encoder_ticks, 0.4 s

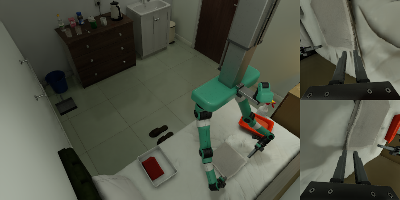R joints 24 28 39 -137 91 137, 342 -173 505, 0 74 -67, -17 66 73, 18. L joints 21 25 45 -136 91 141, 341 151 504, 0 -74 -67, 18 66 -73, 18. Torso joints 48. Base. Camera 466 -961 2087, -55 38 -74, 59 81 -2
2323,2364,2494,485,3082,3609,18,2287,2329,2554,497,3078,3649,18,48,0,0,2048

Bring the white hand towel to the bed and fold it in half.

2347,2281,2784,494,3228,3734,60,2312,2252,2831,502,3216,3774,60,48,0,0,2048
